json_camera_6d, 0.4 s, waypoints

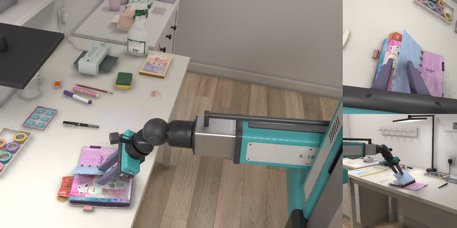R -209 185 1163, -63 51 58, -4 -77 64, 36. Camera 962, 9 -79 -61
{"arm": {"position": [-0.209, 0.185, 1.163], "rotation": [-0.774, -0.383, -0.504, -0.036, -0.768, 0.639], "gripper": 0.036}}

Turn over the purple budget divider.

{"arm": {"position": [-0.209, 0.228, 1.161], "rotation": [-0.711, -0.376, -0.595, -0.077, -0.799, 0.597], "gripper": 0.036}}
